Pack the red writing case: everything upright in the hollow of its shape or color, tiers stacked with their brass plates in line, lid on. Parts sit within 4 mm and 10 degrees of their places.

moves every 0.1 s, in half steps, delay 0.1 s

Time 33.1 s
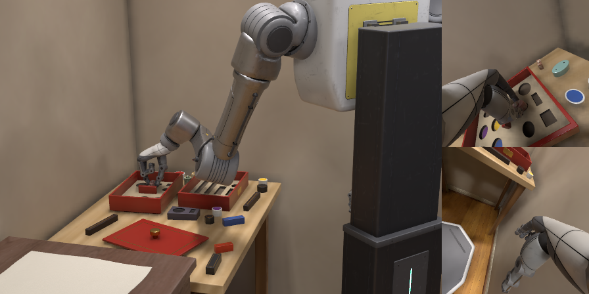C517 R614692696511599492423514563104t509490633i525612635m507613635r489613631e689613629 L441673716496600501598504479005t516465634i518436635m507452568r488454561e495629626

L500500500
hold
hold
hold
L501498498t501494499i500506499
L501500498t500499500i500501500
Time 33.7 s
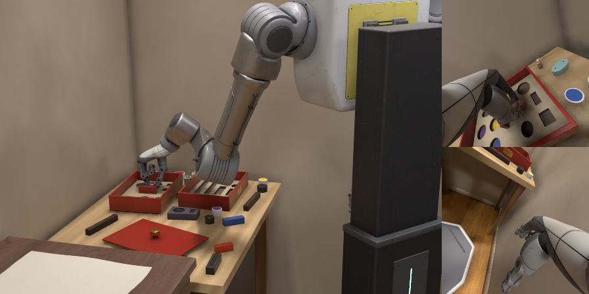C517 R614692696511599492423514563104t509490633i525612635m507613635r489613631e689613629 L441674716496600501598504479005t516465634i518436635m507452568r488454561e495629626

Lt500501500i500499500
hold
L501496498t500501499i500499499
L501492498
L501484498t499505500i500495500m500500501r500500501
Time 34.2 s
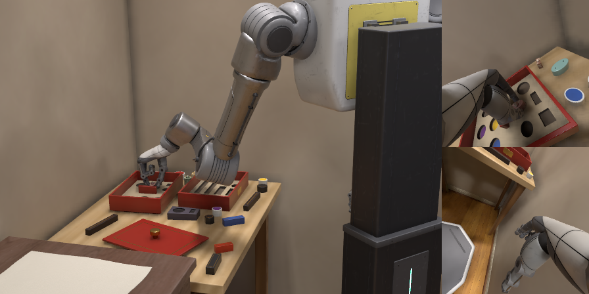C517 R614692696511599492423514563104t509490633i525612635m507613635r489613631e689613629 L441674716496600501598504479008t516467634i517434635m507452568r488454561e495629626

L501472498t499508500i500491500m500501505r500502505
L501452498t498510500i499489500r500501506e488494504
L499440502497502501500t498511500i499489500m500500507r501501506
L490450518497506501500t498510500i499490500m500500507r501501505
L478472536496510500500m500500506r501501504
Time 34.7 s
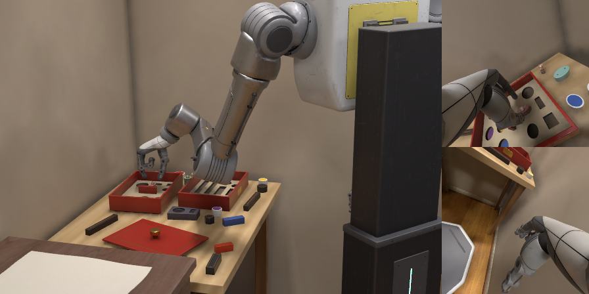C517 R614692695511599492423514563104t509490633i525612635m507613635r489613631e689612629 L441664716495600501597505478026t514479634i517420635m507453575r489455567e493627628

L462490566494518500500i500496500r500501503
L447496591493526501500t500501500
L438498607492532503500
L438498607492532503500m500500501
L450498590494526504500
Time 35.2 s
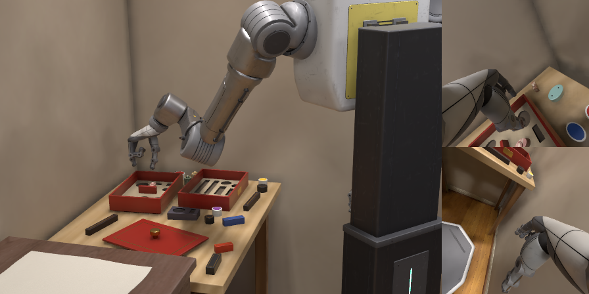C517 R614692696511599492423514563104t509490633i525612635m507613635r489613631e689613629 L429662737494600494591503458034t513484634i516415635m507453580r489457571e483613648

L463502567498520504500
L480516537501512503500
L489528515
L497530501502502501500
L501520498
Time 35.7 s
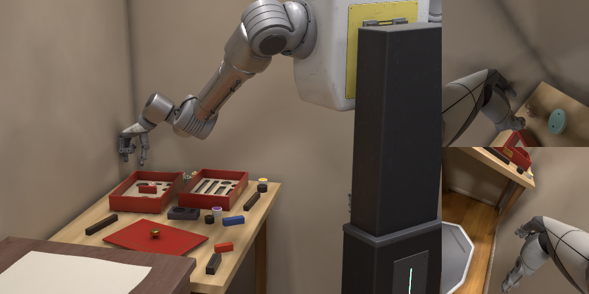C517 R614692695511599492423514563104t509490633i525612635m507613635r489613631e689612628 L421666750492599493585503448034t513484634i516415635m507453580r489457571e482605660

L501510498
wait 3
L501498498
hold
hold
L501504498t500499500i500501500
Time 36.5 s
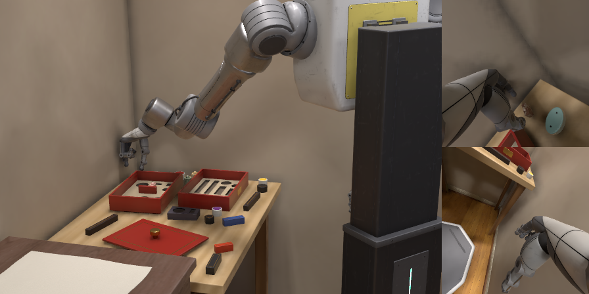C517 R614692696511599492423514563104t509490633i525612635m507613635r489613631e689612629 L421669750491599493585504447034t513484634i516415635m507453580r489457571e482605660

L503512499t501496500i500505500
L503526499
L501534498t501496500i500505500
L501532498500502500500t501497500i500504500
L501520498i500504500
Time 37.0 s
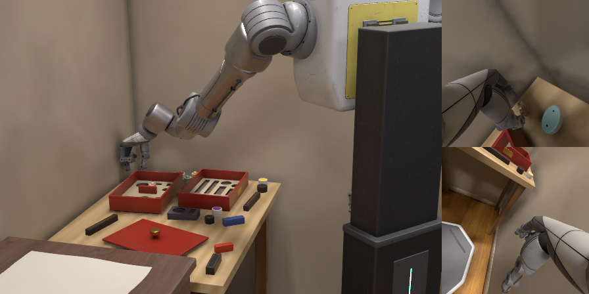C517 R614692696511599492423514563104t509490633i525612635m507613635r489613631e689612629 L421675750491599493585504447027t514480634i516420635m507453580r489457571e484604663

Lt501497500i500504500
Lt501497500i500504500
L502498496t501496500i500504500
Lt501496500i500504500
Li500504500
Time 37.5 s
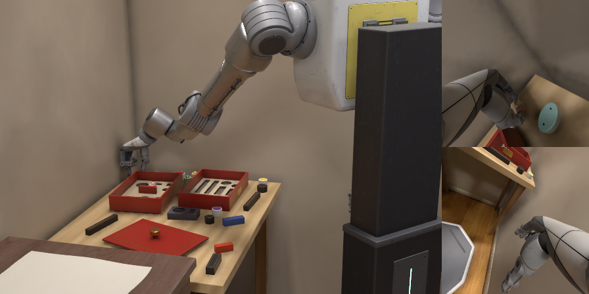C517 R614692695511599492423514563104t509490633i525612635m507613635r489613631e689612629 L422677750492599493584503447019t514475634i517426635m507453580r489457571e484604663

Lt501497500i500504500
Lt501497500i500505500
Lt500499500i500501500
Lt500496499i500505498m500500499r500500499
Lt500491498i501509497m500500496r500500497
Lt500489498i501511497
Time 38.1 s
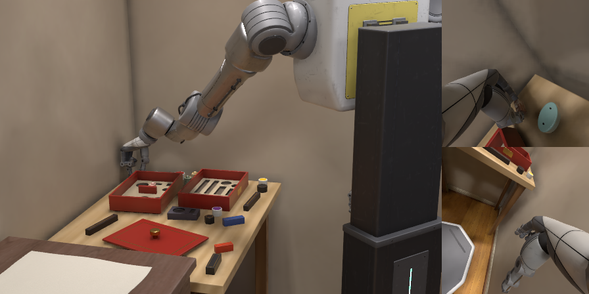C517 R614692696511599492423514563104t509490633i525612635m507613635r489613631e689612629 L422677750492599493584503447015t515473634i516430635m507453580r489457570e485604663

L501496498t500489498i501509498m500500496r500500497
L501488498t501489498i502510498m500500497r500500497
L501474498t501489497m500500497r500500497
L501450498t500489497m500500497r500500497e482504482
L502428496t501489498m500500497r500499497
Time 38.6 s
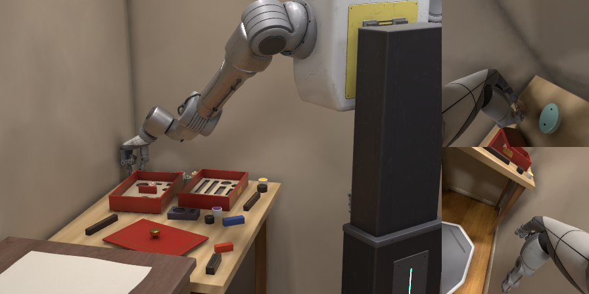C517 R614692696511599492423514563104t509490633i525612635m507613635r489613631e689612629 L422674750492599493584504447014t515472634i517430636m507453574r489457565e483605661

L502422496t501490498i501511497m500500497r500499497
L505432493499498497500t501490498m500500497r500499497
L516458483499492497500t501490498m500500497r500499498
L529480467497484497500t500489498m500499497
L548494446496474494500t500489498r500498499
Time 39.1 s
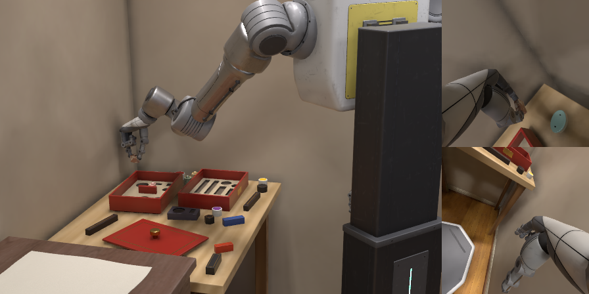C517 R614692696511599492423514563104t509490633i525612635m507613635r489613631e689612629 L424659748493599493586503450014t515472634i517430636m507452569r489455561e481608655

L563498431495466491500t500489498
L569500423496464490500t500489497
L567500426495466491500t500489497e535538467
L550506443494474493500t500489497e525526476
L532512464496482494500t500490498e509514484
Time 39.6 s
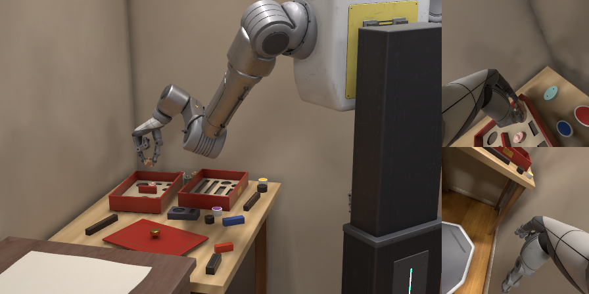C517 R614692695511599492423514563104t509490633i525612635m507613635r489613631e689612629 L439658731502599490597495476015t515472634i517430636m507452568r489453560e489619645

L516516483t500490498e495504491
L506514492t500490498e490498494
L502508496t500489497e494496500
Lt500489497e497498501
L501498498t500489497
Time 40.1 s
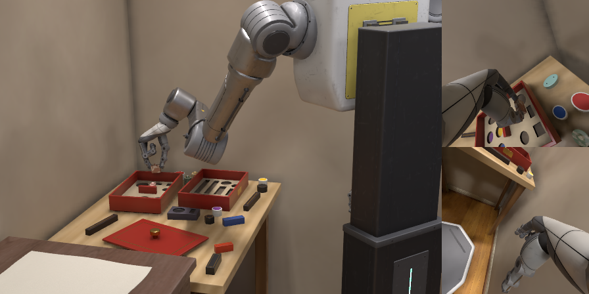C517 R614692696511599492423514563104t509490633i525612635m507613635r489613631e689612629 L442661727505599488598493481015t515472634i517431636m507452568r489453560e488619643

Lt500489498
L501500498t500489498
Lt500489498
Lt500489498
Lt500489497
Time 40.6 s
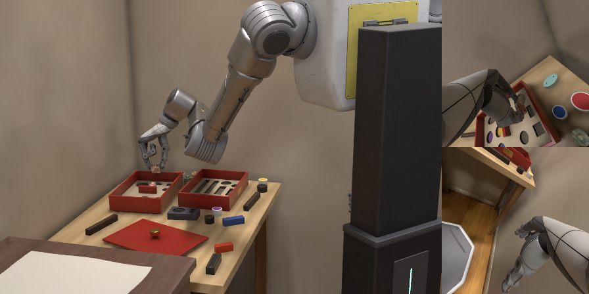C517 R614692696511599492423514563104t509490633i525612635m507613635r489613631e689613629 L442662727505599488598493481015t515472634i517431635m507452568r489453560e488619643

Lt500489497
Lt500489497
Lt500489498
L501500498500498500500t500489498
L501506498t500489498
L502518496500496500500t500489497
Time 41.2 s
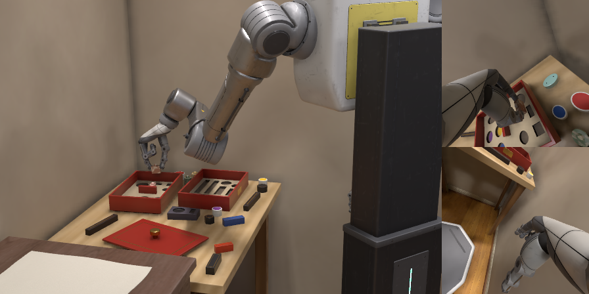C517 R614692696511599492423514563104t509490633i525612635m507613635r489613631e689613629 L442662727505599488598493482015t515472634i517431636m507452568r489453560e488619643

L502530496500496500500t500489497
L502538496t500489497
L501540498t500489498
L501534498t500489498
L501522498t500489498
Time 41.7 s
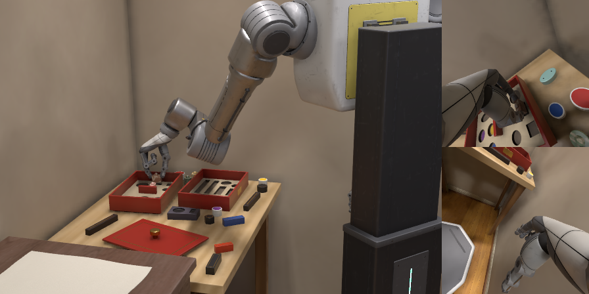C517 R614692696511599492423514563104t509490633i525612635m507613635r489613631e689613629 L442672727505599488598493484015t515472634i517431635m507452568r489453560e490620644

L499510497t500489497
Lt500489497
Lt500489497
L501498498t500489497
Lt500489498
Lt500489498
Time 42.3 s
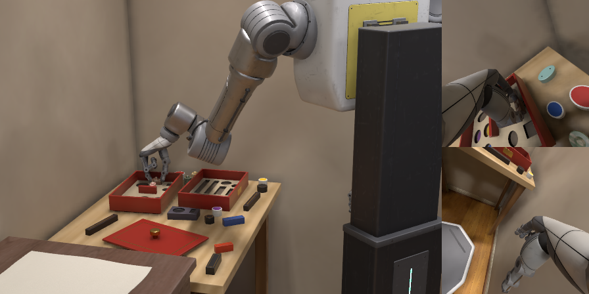C517 R614692696511599492423514563104t509490633i525612635m507613635r489613631e689613629 L442673727505599488598493484015t515472634i517431635m507452568r489453560e490620644

Lt500493498i501507498
L501500498t500498499i500502499
Lt500500499i500499500
Lt500501500
Li500499500
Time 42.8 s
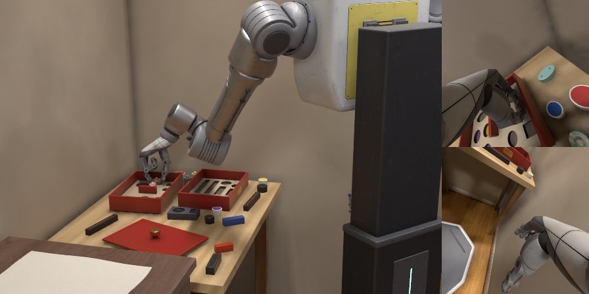C517 R614692696511599492423514563104t509490633i525612635m507613635r489613631e689613629 L442673727505599488598493484017t515474634i517429636m507452568r489453560e490620644

L501496498t500501500i500499500
L501492498t499503500i500497500
L501482498t499506500i500492500m500501504r500502504
L501470498t499509500i500489500m500502507r500503507
L501452498t499508500i500490500m500502508r500503507
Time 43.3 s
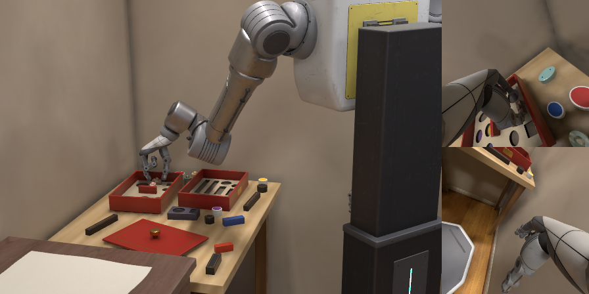C517 R614692696511599492423514563104t509490633i525612635m507613635r489613631e689613629 L442670727505599488598493483026t514479634i517421636m507453571r489455564e490620644

L504442502502504501500m499500507r500501506
L513456510504514502500t500501500m499499505r500500504e488498493
L528478522507530503500r500500503
L543494537511548505500m500500502
L552498547515558506500
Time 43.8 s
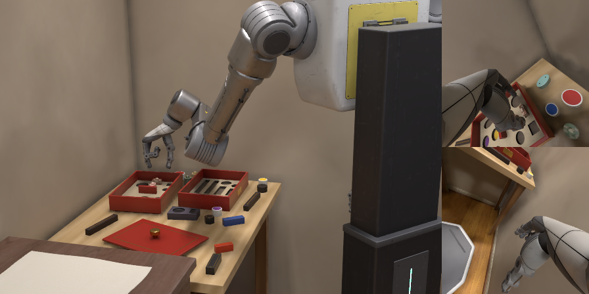C517 R614692696511599492423514563104t509490633i525612635m507613635r489613631e689613629 L449662733500600494591497459033t513483634i517415636m506453580r489457571e488621640

L550502547516556504500
L539510536514546502500
L523524523509528499500
L511536509504514500500
L504532502
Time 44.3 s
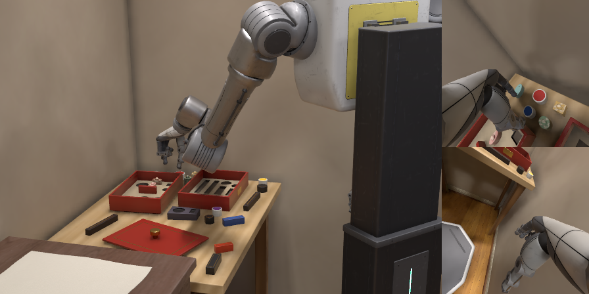C517 R614692695511599492423514563104t509490633i525612635m507613635r489613631e689613629 L456666741497600501576503435033t513483634i517415636m507453580r489457571e488622636

L501520498
L501508498
hold
L501500498
hold
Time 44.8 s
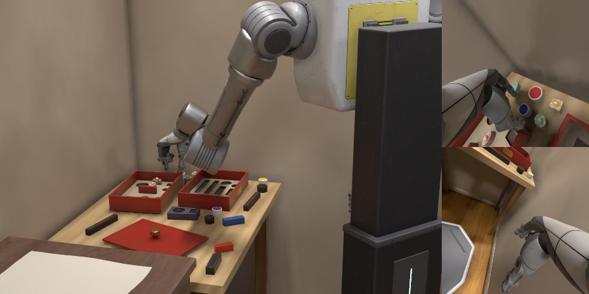C517 R614692696511599492423514563104t509490633i525612635m507613635r489613631e689613629 L456670741498600502576503435033t513483634i517415636m507453580r489457571e489623636

hold
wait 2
L498504499t500499500i499502500
L498512499t501496500i500505500
L500526500503500499500i500505500
L501536498t501496500i500505500
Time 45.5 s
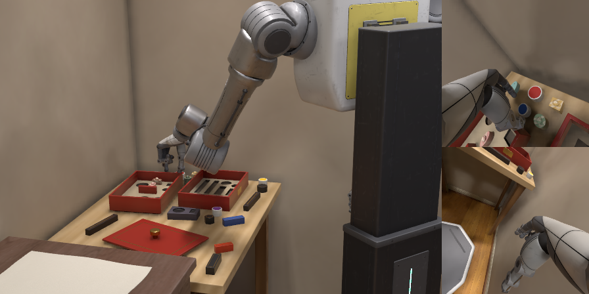C517 R614692696511599492423514563104t509490633i525612635m507613635r489613631e689613629 L456673741498600502576503435028t514480634i517419636m507453580r489457571e489623636

L501532498t501497500i500505500e500500500
L501518498t501497501i500505500
L499506497t501497501i500506500
Lt501496500i500506500
Lt501495500i500506500
